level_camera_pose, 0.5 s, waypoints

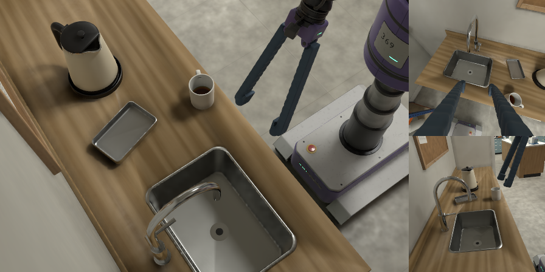R 110 1126 627, -30 92 -26, -68 -1 73, 99. Camera 1383, -3 90 44, 100 3 0
R527781407470592474432499573099

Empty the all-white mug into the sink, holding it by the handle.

R524783413474592472427500568099
